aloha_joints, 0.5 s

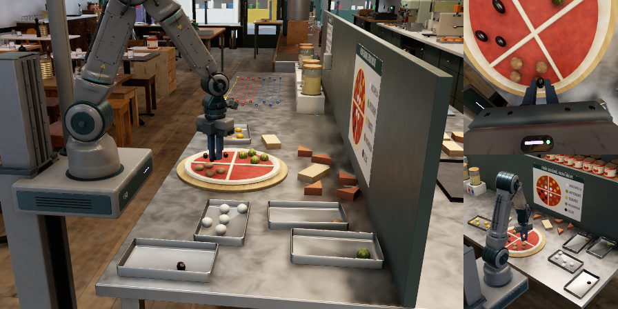R joints -4 17 18 131 -10 33 -32, 399 126 85, 0 -1 -100, 89 -46 1, 17. Torso joints 556. Base. Camera 607 -1195 564, -11 94 -34, 99 12 0
[-0.078, 0.288, 0.315, 2.292, -0.175, 0.582, -0.561, 0.15, 0.556, 0.000, 0.000, 0.000]

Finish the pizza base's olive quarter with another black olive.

[-0.290, 0.404, 0.424, 2.135, -0.279, 0.652, -0.574, 0.12, 0.556, 0.000, 0.000, 0.000]
